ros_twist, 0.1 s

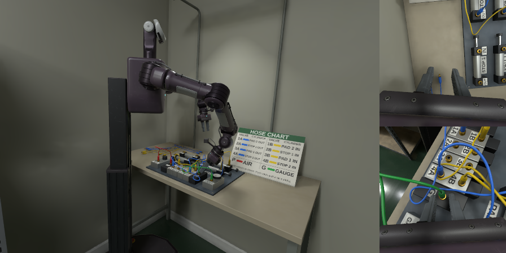R 352 -106 924, -56 18 -81, 31 95 0, 24. L 474 342 1068, 14 -22 -97, -85 -53 0, 34. Base. Camera 113 -1111 1339, 15 97 -16, 99 -15 4

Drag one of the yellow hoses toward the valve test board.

right_twist: {linear: {x: 0.048, y: -0.026, z: 0.152}, angular: {x: 0.00, y: 0.00, z: 0.00}}
right_gripper: {position: 0.024}
left_twist: {linear: {x: 0.000, y: 0.000, z: 0.000}, angular: {x: 0.00, y: 0.00, z: 0.00}}
left_gripper: {position: 0.034}
cmd_vel: {linear: {x: 0.000, y: 0.000}, angular: {z: 0.00}}
